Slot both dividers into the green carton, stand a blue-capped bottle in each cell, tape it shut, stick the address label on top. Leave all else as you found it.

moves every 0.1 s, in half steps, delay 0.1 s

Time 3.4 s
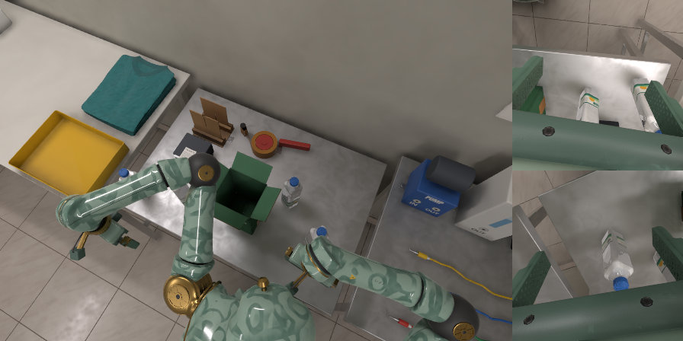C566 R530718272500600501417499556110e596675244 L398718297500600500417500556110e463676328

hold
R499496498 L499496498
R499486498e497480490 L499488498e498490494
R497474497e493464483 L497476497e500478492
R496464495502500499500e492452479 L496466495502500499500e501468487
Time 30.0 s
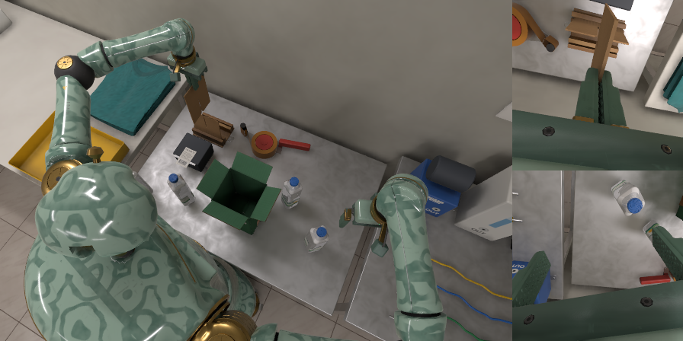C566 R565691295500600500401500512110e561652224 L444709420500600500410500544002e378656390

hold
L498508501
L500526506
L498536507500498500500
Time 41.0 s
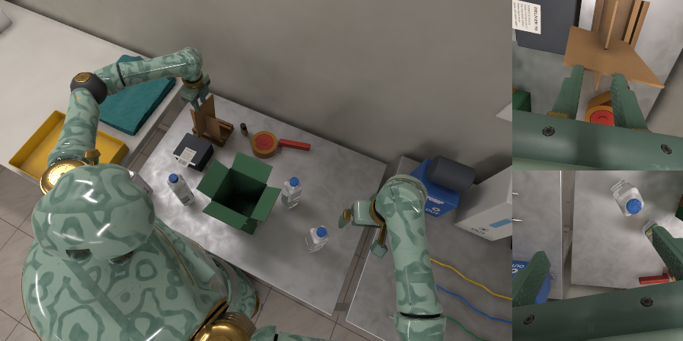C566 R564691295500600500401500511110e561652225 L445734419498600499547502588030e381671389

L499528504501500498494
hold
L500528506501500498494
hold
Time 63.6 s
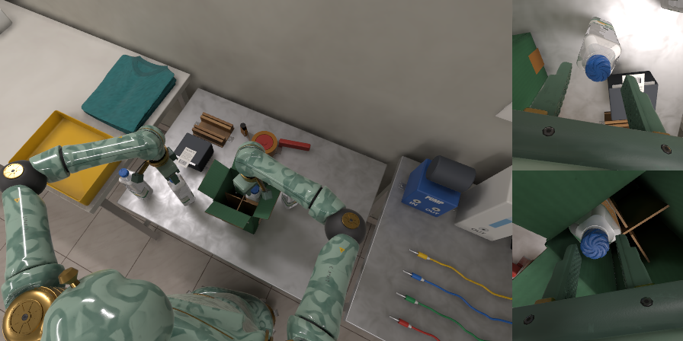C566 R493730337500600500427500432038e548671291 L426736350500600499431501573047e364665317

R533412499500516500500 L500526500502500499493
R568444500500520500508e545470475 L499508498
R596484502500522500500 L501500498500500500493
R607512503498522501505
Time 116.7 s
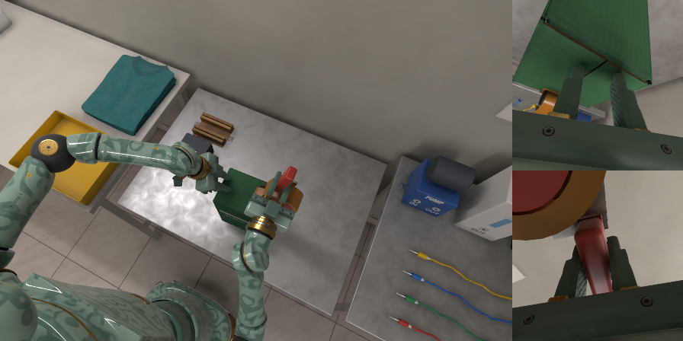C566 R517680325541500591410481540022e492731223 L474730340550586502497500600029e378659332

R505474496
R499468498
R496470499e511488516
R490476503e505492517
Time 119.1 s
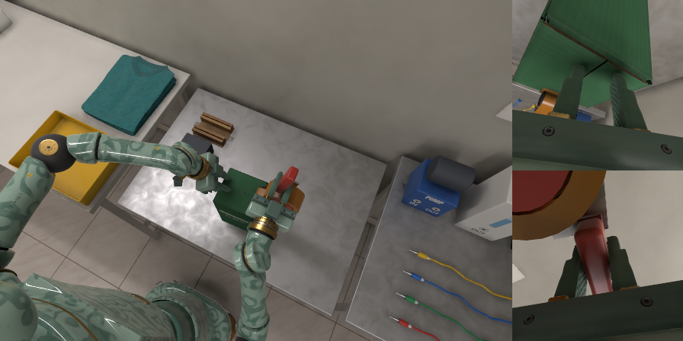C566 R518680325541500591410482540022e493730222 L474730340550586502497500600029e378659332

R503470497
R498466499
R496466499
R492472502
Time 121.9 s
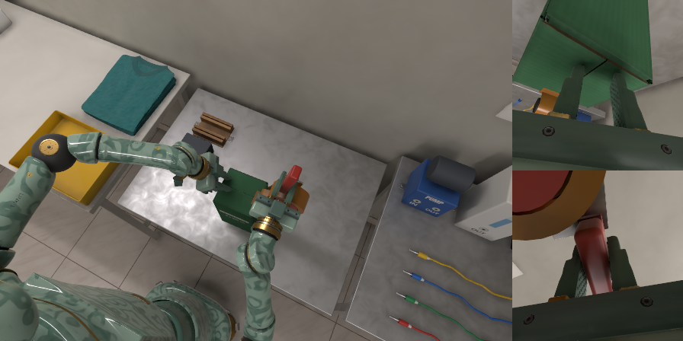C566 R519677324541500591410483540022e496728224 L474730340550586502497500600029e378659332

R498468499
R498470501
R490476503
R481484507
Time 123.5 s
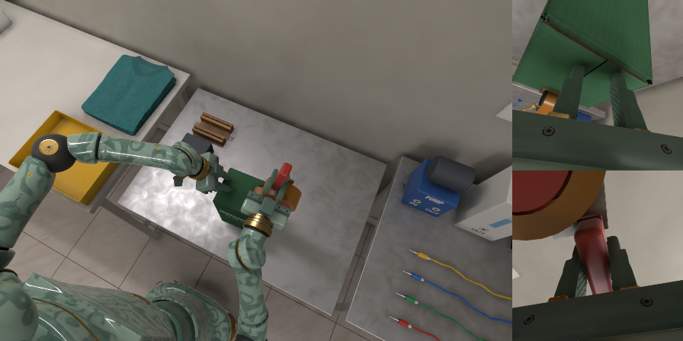C566 R514680327541500591410483540022e492730225 L474730340550586502497500600029e378659332

R499516498e497504488
Re502502491
R501514504
hold
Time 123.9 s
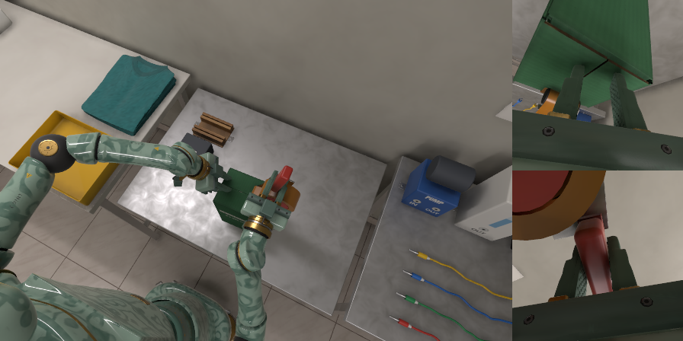C566 R514681326541499591411479540022e491731223 L474730340550586502497500600029e378659332

R501512502 L495496504
R512510497 L466474512
R521506492 L433454521
R524498489 L406456522e406456522
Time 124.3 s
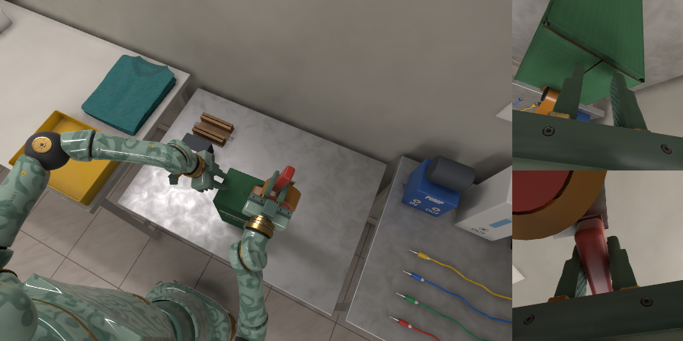C566 R516681326541499591411479540022e492730222 L467725342550586502497500600029e370655335

R522490490 L395470519
R515480494 L393478518
R505468496 L390478516
R498464499 L388478517
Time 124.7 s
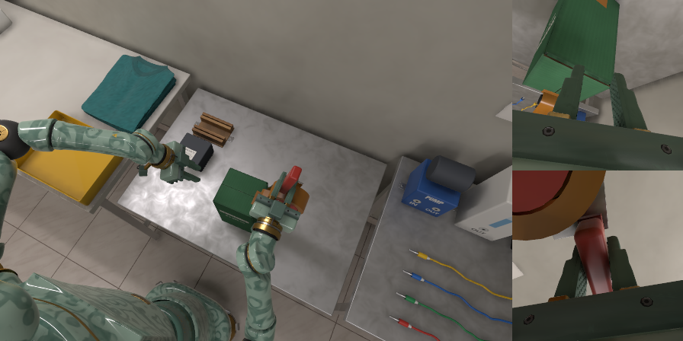C566 R519679324541500591410483540022e496729222 L448720346551586502497500600029e354651337

R498462499 L388478517
R499464498 L390480516e395492482
R498468499 L390480516
R490474503 L390478516
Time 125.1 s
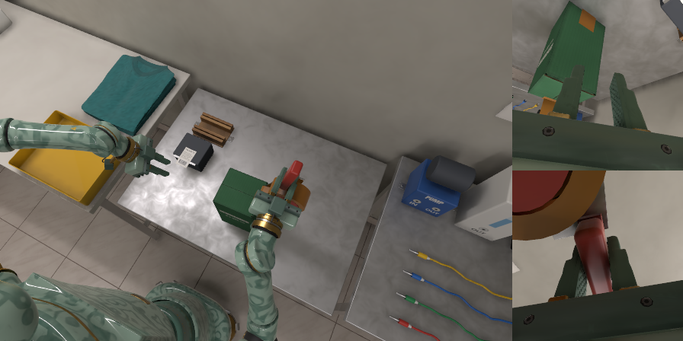C566 R519671324541500591410483540022e498726227 L422715349551586502497500600029e325649333

R483480507 L388478517
R477488508 L388480517
R474498509 L390480516
R481506507 L390480516
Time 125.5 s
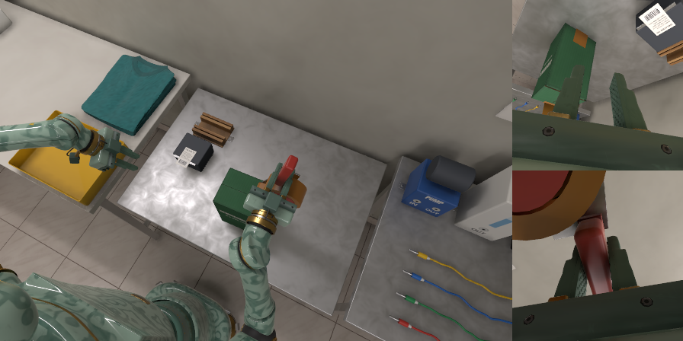C566 R515669326541500591410483540022e496726232 L398711352550586502497500600029e305652323

R490514503 L390480516
R494518500 L390478516
R496520499 L399480516502502501500
R496518501 L434488510
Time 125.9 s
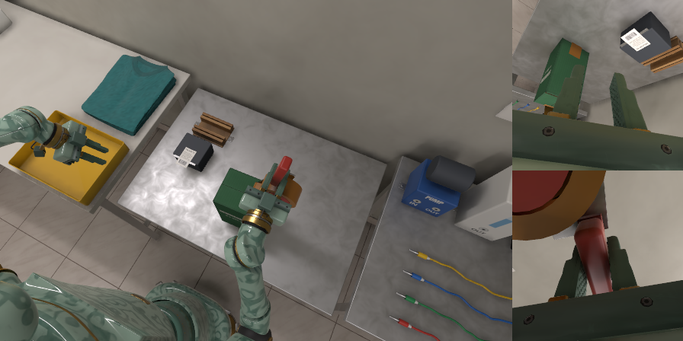C566 R513672327541500591410483540022e494727231 L378707355550586501497500600029e293655313

R496520501 L474496503
R498520501
R498520501
R494518500e498506486
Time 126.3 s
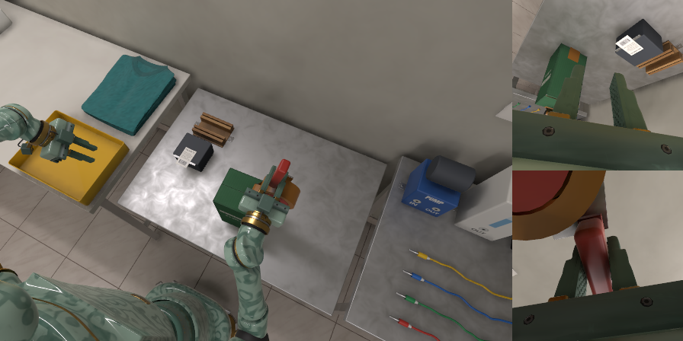C566 R513677327541500591410483540022e492729228 L373706356550587502497500600029e289657309

R492516500
R488514503499500498500
R481510507499500496500
R468504513496500493500
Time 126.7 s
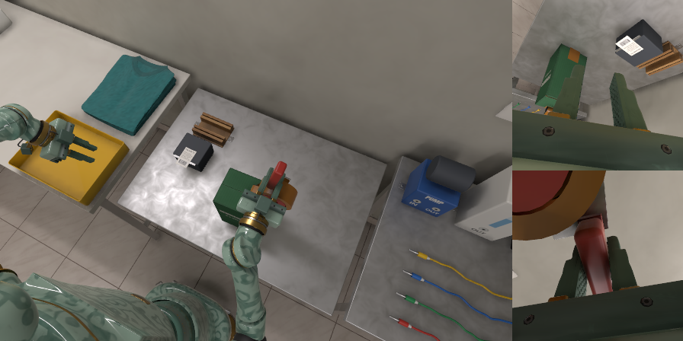C566 R510680328541499591410483540022e490730226 L373706356550587502497500600029e289657309

R460502520492500488500
R456500523492500486500
R455502523492500486500
R455502523492500486500
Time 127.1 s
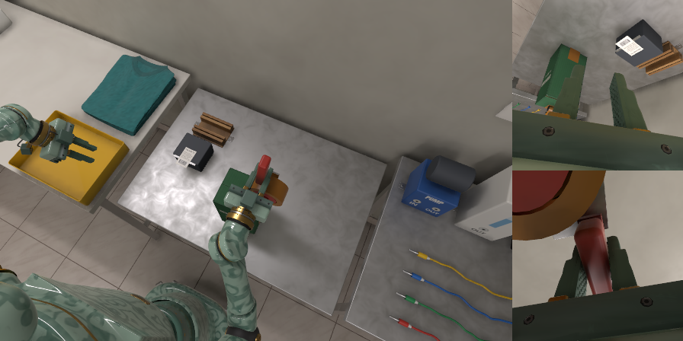C566 R501679332541500591409491541022e485731232 L373706356550587502497500600029e289657309

R455502523492500486500
R455502523492500488500e485496521
R455502523492498488500e487496520
R454502521494498485500e485496521
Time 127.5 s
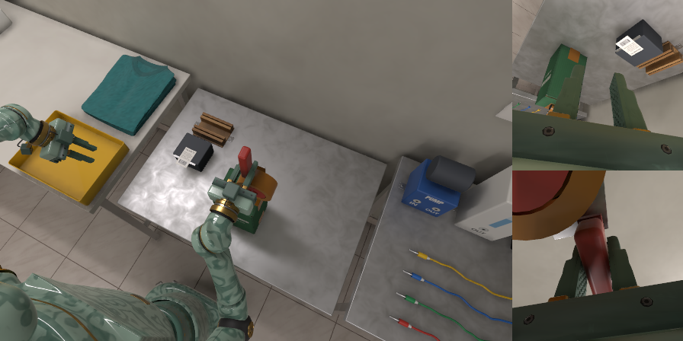C566 R492678336541500591409501541022e481730237 L373706356550587502497500600029e289657309

R454504521494500485500e481498522
R455506523492500486500e481496522 L500498500
R453508524492500486500e481494520
R455508523492500486500
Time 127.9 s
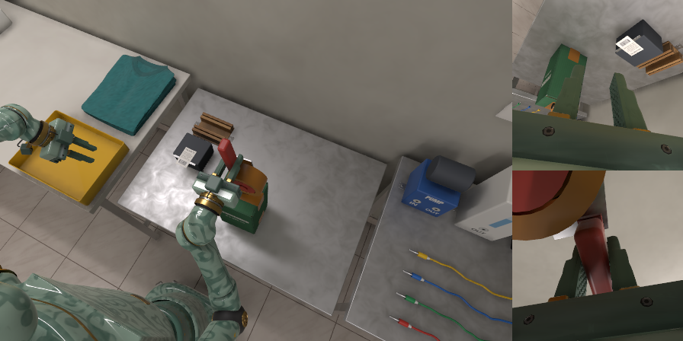C566 R482677341542499591410512541022e477728242 L373706356550587502497499600029e289657309

R455508523492500488500
R455510523492498488500
R455510523492498488500
R455508523492500488500
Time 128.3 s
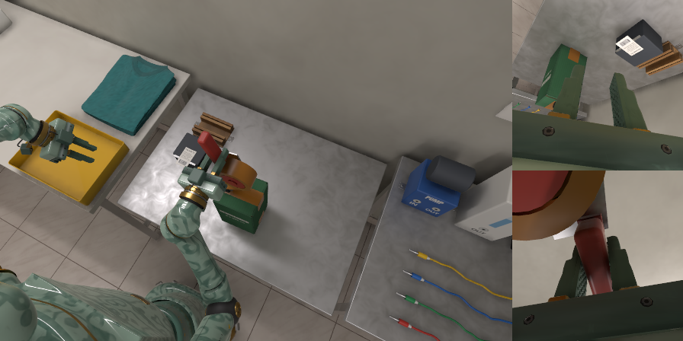C566 R473677345541499591412524540022e472727247 L373706356550587502497500600029e289657309

R455508523493500490500
R456510521493500490500e486492518
R459510518494500487500e490492515
R463512517494498487500e489494513
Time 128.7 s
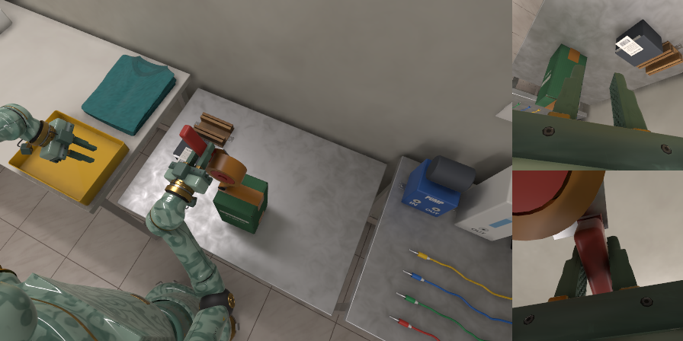C566 R463678349542500591415535539022e469725251 L373706356550587502497500600029e289657309

R466512518493498490500e487494512
R467512517493500490500e487492512
R465512516495500489500e487492512
R467512515494500487500
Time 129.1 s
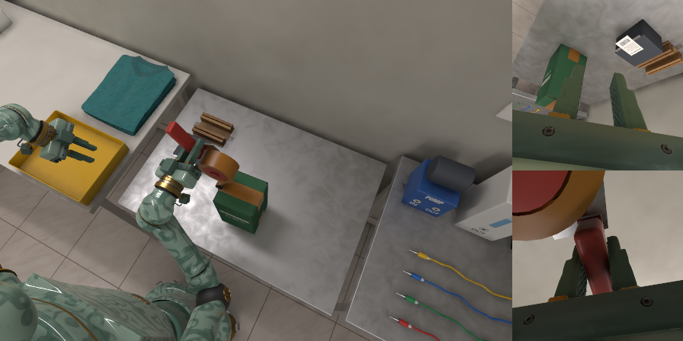C566 R456680353541500591418544537022e466723254 L373706356550587502497500600029e289657309

R466506514493500483500
R466504514491500484500
R466506514491500484500
R470510512493500483500
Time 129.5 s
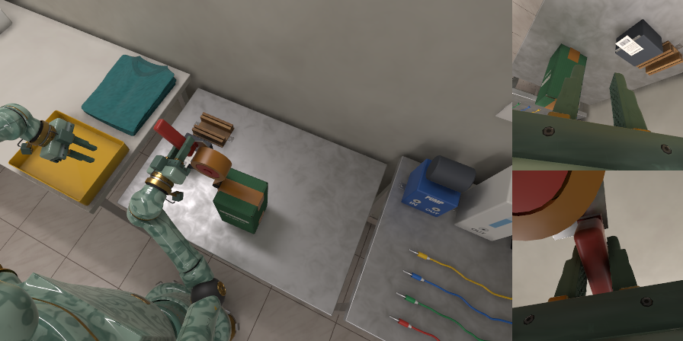C566 R449682356542500591424555535022e462721257 L373706356550587502497500600029e289657309

R472516512493498483500
R476522509491498484500
R476524509491500482500
R477524508493500481500
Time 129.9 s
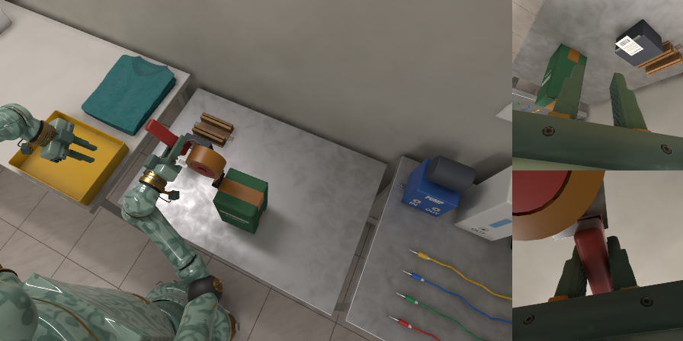C566 R443687358541500591431565531022e461720258 L373706356550587502497500600029e289657309

R478526510493500483500
R478526510491500484500
R477526508491500482500e496492509
R477524508491500482500e498492509
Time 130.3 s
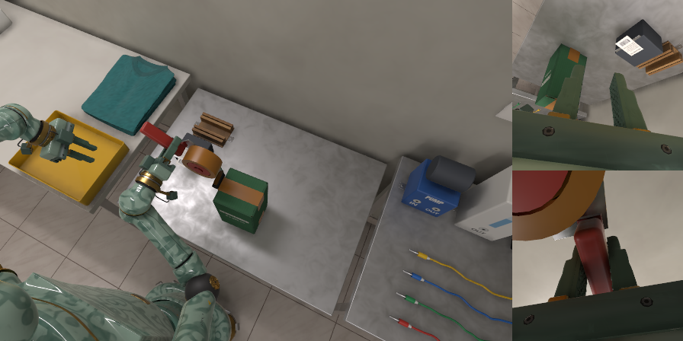C566 R438693361541500591439574528022e459719259 L373706356550587502497500600029e289657309

R479524508491500482500e496494507
R485522504494500485500e497496503
R496520501494500487500
R505520496
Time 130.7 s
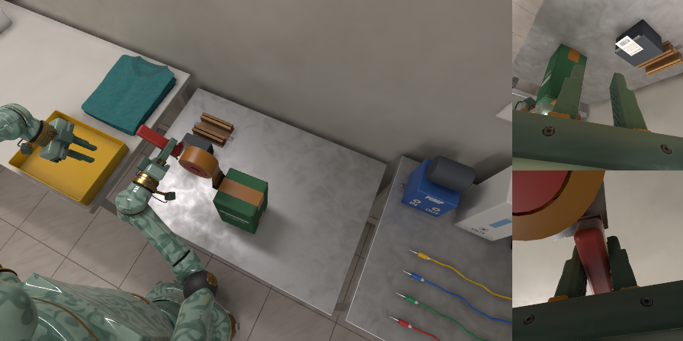C566 R435698362541500591446580525022e459718260 L372706356550587502497500600029e289657309

R512522492
R512528492
R511534495
R510536497
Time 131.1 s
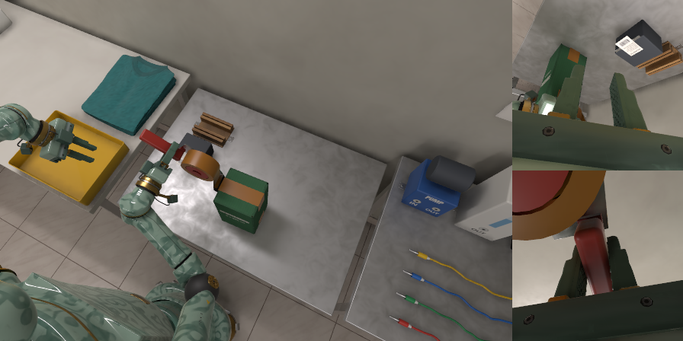C566 R436704362541500591445580525022e460720258 L372706356550587502497500600029e289657309

R508534498
R507522496
R507508496
hold
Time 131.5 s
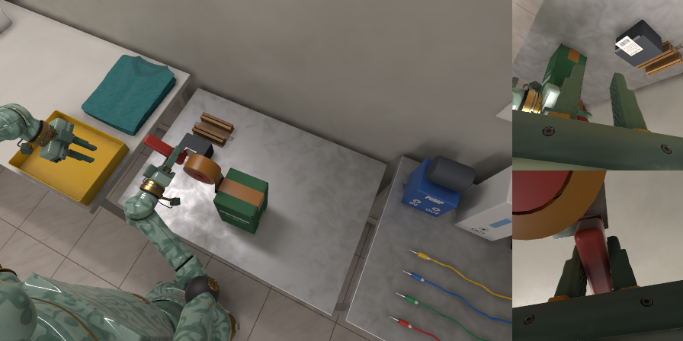C566 R436709362541500591445579525022e460721257 L372706356550587502497500600029e289657309

hold
hold
hold
L503498497
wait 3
R522486490501500502500
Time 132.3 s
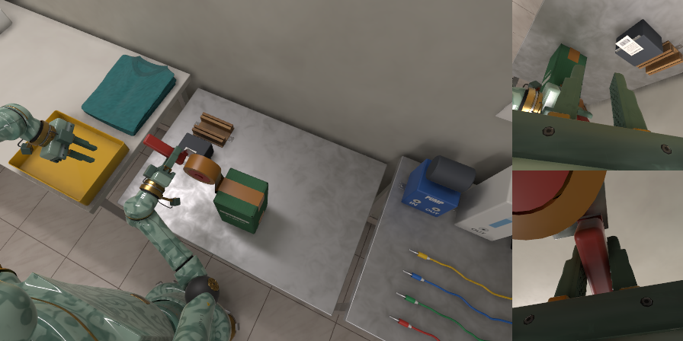C566 R436709362541500591445579525022e460721257 L373706356550587502497500600029e289657309

R537472483506500513500
R544468479509502516500
R542468480509502518500e527508486
R542468480509502518500 L502498499
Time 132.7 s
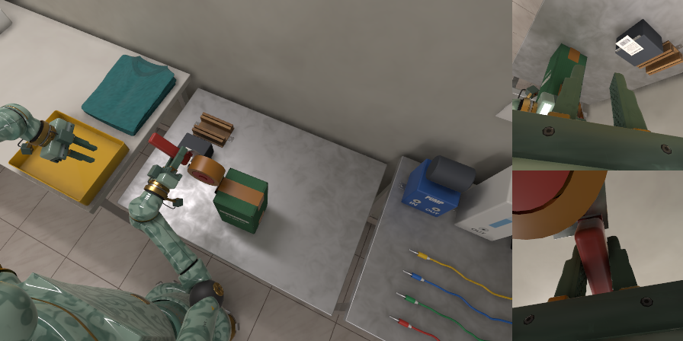C566 R443703358541501591432567530022e464724254 L373706356550587502498500600029e289657309

R535466484509500516500
R507470496506500507500
R476476509
R457478518
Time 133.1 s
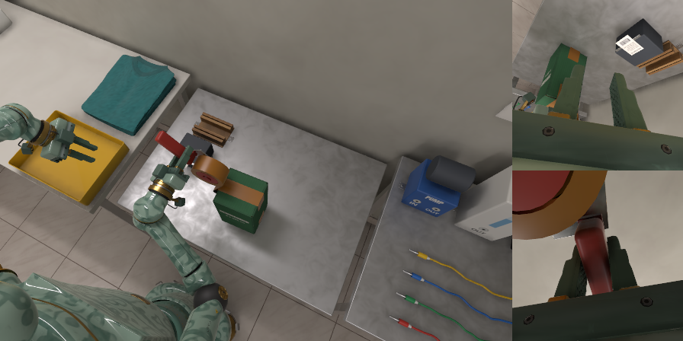C566 R444698358541500591426559533022e463723254 L373706356550587502498500600029e289657309

R455480519
R472486512
R490492503
hold
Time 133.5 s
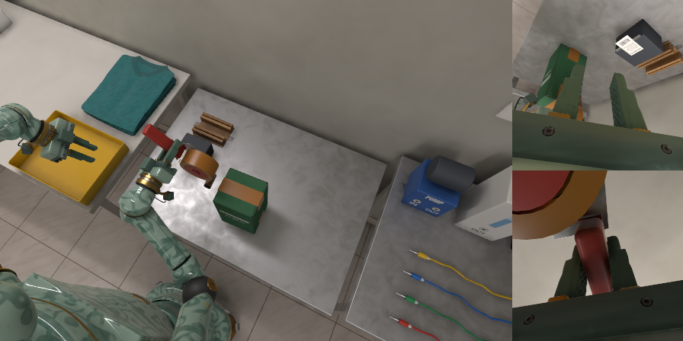C566 R438696361541500591426559533022e458721257 L373706356550587502498500600029e289657309

hold
hold
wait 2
R501496496 L498500499
hold
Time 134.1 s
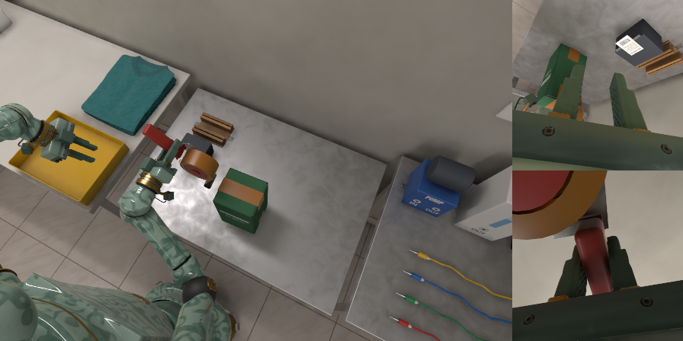C566 R438695361541500591426559533022e458721257 L373706356550587502497500600029e289657309

hold
L499498498
hold
Re518490512
Re543474527
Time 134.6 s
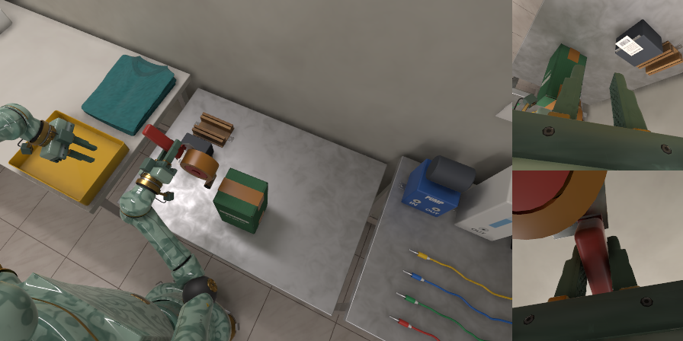C566 R438695360541500591426559533022e459721258 L373706356550587502497500600029e289657309

R502498499e558460538
R504498499e561452541
R504498499499502498500e555446541
Re549440540
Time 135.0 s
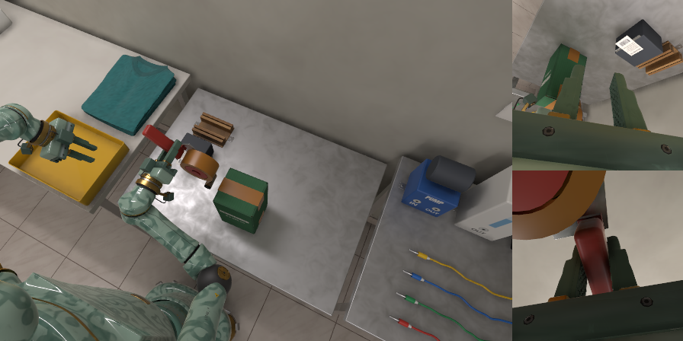C566 R438695360541500591426558534022e471711266 L373706356550587502497500600029e289657309

R502496501e542434538
R504496501e531446529
Re516470514
hold
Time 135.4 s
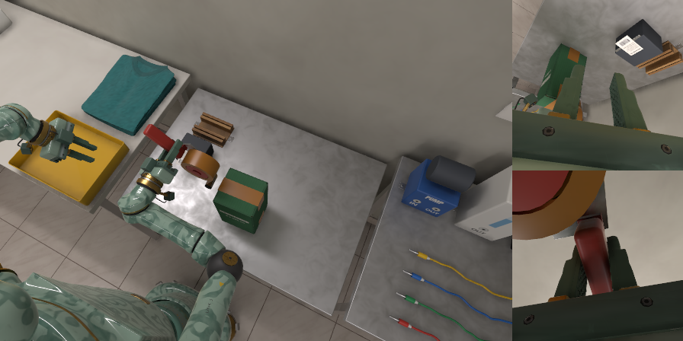C566 R438695360541500591426558534022e477701272 L373706356550587502497500600029e289657309

hold
hold
R512478492501494504500 L516512489507504496500
R529458486503490512500 L534526480519508493500
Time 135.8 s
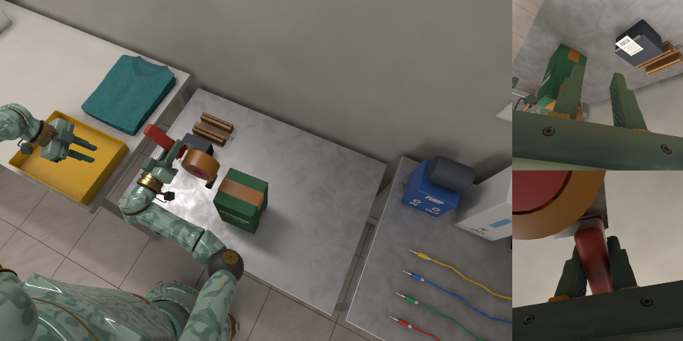C566 R439694360540500592425557533022e479701271 L374707355551586503499498600029e289657309

R550436478505486517500 L556542470532514489500
R565424472505486519500e584476474 L570554462544518486500e504508505
R572424467505490519500e583472471 L576558458546520485500
R574430467503494518500e574476467 L576554458546520485500
